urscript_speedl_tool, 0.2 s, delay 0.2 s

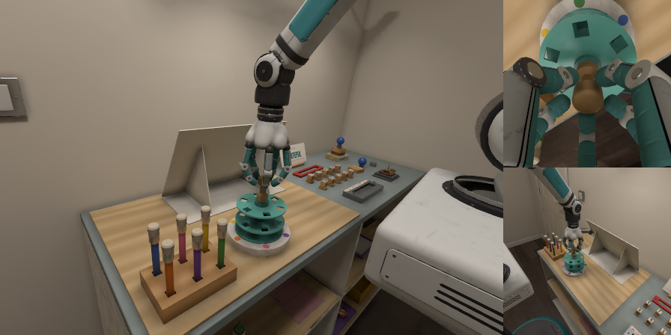R 49 240 562, 0 100 0, 62 0 -78, 36, tips 0 -26 146, 25 -8 147, 15 21 146, -15 21 146, -24 -8 146. Base. Camera 420, 3 35 94, 100 -8 0

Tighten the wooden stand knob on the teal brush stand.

speedl(in_tool([0.004, -0.001, 0.000, 0.03, -0.02, 0.16]), a=5)
rq_move(212)
set_thumb([0.000, 0.010, 0.000])
set_index([-0.010, 0.000, 0.000])
set_middle([-0.010, -0.010, 0.000])
set_ring([0.010, -0.005, 0.000])
set_little([0.010, 0.005, 0.000])
set_base([0.000, 0.000, 0.00])
